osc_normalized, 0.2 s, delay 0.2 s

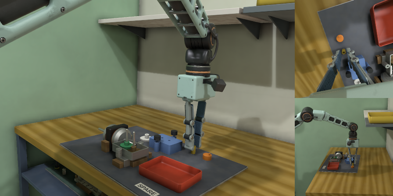R 660 84 42, 0 -1 -100, -100 2 0, 20. Base. Camera 95 -313 288, 68 71 -19, 72 -69 3

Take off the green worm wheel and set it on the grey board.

[-0.158, 0.094, 0.150, 0.000, 0.000, 0.000, 0.71, 0.000, 0.000, 0.000]
